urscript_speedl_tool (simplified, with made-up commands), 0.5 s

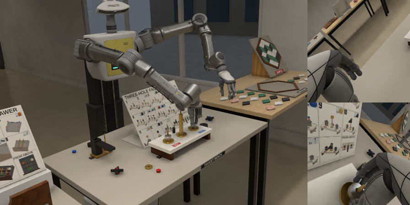R 181 623 1566, 0 100 0, 32 0 95, 34, tips 14 25 134, 26 75 136, 7 75 136, -11 44 71. L 407 546 1791, 0 100 0, -46 0 89, 61, tips 12 -12 134, 25 -90 135, 7 -90 135, -11 -43 71. Base. Camera 717, -2 30 95, 100 6 0

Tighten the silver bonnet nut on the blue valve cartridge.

right: speedl(in_tool([-0.001, -0.001, 0.000, 0.00, 0.00, 0.00]), a=5)
right: rq_move(223)
right: set_thumb([0.002, 0.040, -0.009])
right: set_index([-0.002, -0.026, -0.005])
right: set_middle([-0.002, -0.022, -0.007])
right: set_ring([0.000, 0.001, -0.003])
left: speedl(in_tool([0.000, 0.000, 0.000, 0.00, 0.00, 0.00]), a=5)
left: rq_move(105)
left: set_thumb([0.000, 0.000, 0.000])
left: set_index([0.000, 0.000, 0.000])
left: set_middle([0.000, 0.000, 0.000])
left: set_ring([0.000, 0.000, 0.000])
set_base([0.000, 0.000, 0.000])
